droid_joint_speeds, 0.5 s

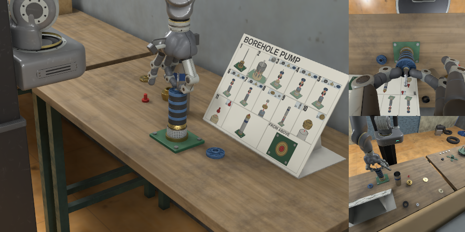R joints 25 18 -3 134 -6 32 -125, 394 -179 168, 0 0 -100, 6 100 0, 17, tips 0 -24 158, 30 96 176, 0 16 160, -30 103 174. Torso joints 794. Base. Camera -523 -1358 806, 55 71 -44, 80 -60 2

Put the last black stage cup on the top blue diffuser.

[0.00, -0.12, -0.01, -0.01, -0.06, 0.15, -0.03, 0.83, 0.000, -0.001, 0.000, 0.000, 0.049, -0.030, 0.000, 0.010, 0.000, 0.000, 0.031, -0.023, 0.000, 0.000, 0.000, 0.000]
